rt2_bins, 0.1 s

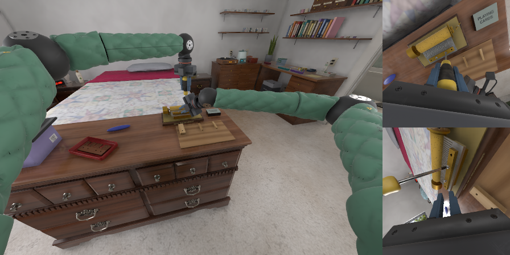R 804 -23 114, 60 56 -58, -42 -39 -82, 14. L 862 -49 218, 0 0 -100, -55 -84 0, 29. Base. Head -6 35. Camera 144 -10 461, 81 -8 -58, -10 -100 0

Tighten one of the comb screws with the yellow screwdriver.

0 128 128 128 128 128 128 222 128 127 128 129 128 170 255 128 128 128 128 128
